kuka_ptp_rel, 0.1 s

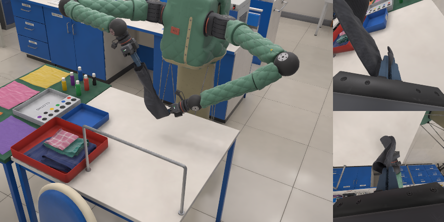R joints 101 41 -90 115 117 -68 -35, 647 6 406, -14 48 -86, -96 -29 0, 3. L joints 97 58 -134 127 -92 -2 -55, 593 123 106, 25 -83 -50, -86 5 -51, 4. Torso joints 728. Base. Camera 2056 918 1242, -74 -39 -56, -49 87 4

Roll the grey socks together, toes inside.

R: PTP_REL {A1 -0.08, A2 -0.11, A3 -0.08, A4 0.08, A5 -0.16, A6 0.17, A7 0.13}
R: GRIP(0.0)
L: PTP_REL {A1 -0.26, A2 0.18, A3 0.46, A4 0.04, A5 0.81, A6 0.39, A7 5.57}
L: GRIP(0.0)
